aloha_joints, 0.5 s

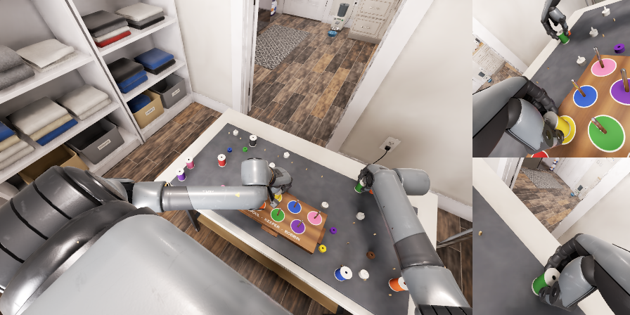R joints 35 16 -29 58 24 -47 11, 701 -150 52, -1 0 -100, 96 28 -1, 24, tips 17 26 124, 25 67 125, 6 66 124, -13 41 58. L joints 8 41 -48 114 10 -55 39, 477 107 76, 0 0 -100, -92 39 0, 24, tips 17 -26 124, 25 -66 125, 6 -66 124, -13 -42 57. Torso joints 777. Camera 112 41 724, 50 34 -80, 55 -83 0
[0.132, 0.723, -0.846, 1.998, 0.171, -0.966, 0.676, 0.25, 0.017, -0.026, 0.124, 0.025, -0.066, 0.125, 0.006, -0.066, 0.124, -0.013, -0.042, 0.057, 0.613, 0.274, -0.512, 1.020, 0.424, -0.822, 0.197, 0.25, 0.017, 0.026, 0.124, 0.025, 0.067, 0.125, 0.006, 0.066, 0.124, -0.013, 0.041, 0.058, 0.777]

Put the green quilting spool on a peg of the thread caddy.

[0.125, 0.711, -0.844, 1.997, 0.150, -0.978, 0.696, 0.31, 0.017, -0.022, 0.124, 0.025, -0.070, 0.125, 0.006, -0.070, 0.125, -0.013, -0.041, 0.057, 0.473, 0.315, -0.513, 1.419, 0.359, -1.043, 0.249, 0.10, 0.018, 0.036, 0.122, 0.025, 0.061, 0.124, 0.006, 0.061, 0.123, -0.013, 0.042, 0.056, 0.777]
